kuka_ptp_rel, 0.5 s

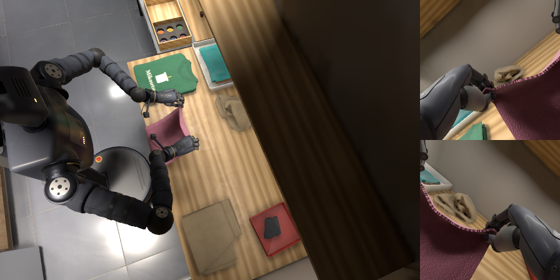R joints 88 40 -125 118 -8 -65 114, 557 -112 956, 49 10 -87, 85 17 50, 0, tips 16 45 122, 23 56 126, 5 55 124, -13 51 122, -27 53 109. L joints 36 42 -63 118 -8 -58 68, 557 102 957, 49 -11 -86, -84 19 -50, 0, tips 17 -48 121, 22 -57 125, 3 -56 124, -13 -51 122, -27 -54 109. Torso joints 757. Base. Camera 431 -467 2136, 17 27 -95, 94 -34 7

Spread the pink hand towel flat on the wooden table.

R: PTP_REL {A1 -4.32, A2 -4.09, A3 0.94, A4 -13.74, A5 -3.15, A6 8.31, A7 3.42}
L: PTP_REL {A1 0.93, A2 -4.44, A3 -0.23, A4 -13.35, A5 -1.63, A6 8.87, A7 0.84}
